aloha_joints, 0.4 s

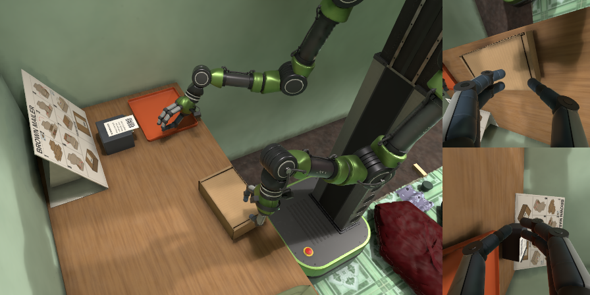R joints 28 8 88 24 -72 -49, 650 -364 90, 91 29 -29, 27 10 96, 13, tips 0 -16 146, 12 15 147, -12 15 147. L joints -12 13 104 -20 -104 -99, 549 104 124, 6 -38 -92, 32 88 -34, 37, tips 0 28 145, 12 -26 147, -12 -26 146. Torso joints 652. Base. Camera 915 513 1019, -34 -56 -76, -88 46 5
[-0.215, 0.218, 1.818, -0.342, -1.824, -1.730, 0.29, 0.000, 0.028, 0.145, 0.012, -0.026, 0.147, -0.012, -0.026, 0.146, 0.483, 0.135, 1.533, 0.418, -1.253, -0.850, 0.11, 0.000, -0.016, 0.146, 0.012, 0.015, 0.147, -0.012, 0.015, 0.147, 0.652, 0.000, 0.000, 0.000]

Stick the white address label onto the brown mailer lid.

[-0.039, 0.349, 1.612, -0.110, -1.964, -1.498, 0.29, 0.000, 0.028, 0.145, 0.012, -0.026, 0.147, -0.012, -0.026, 0.147, 0.502, 0.227, 1.337, 0.359, -1.006, -0.603, 0.11, 0.000, -0.016, 0.145, 0.012, 0.014, 0.146, -0.012, 0.015, 0.147, 0.652, 0.000, 0.000, 0.000]
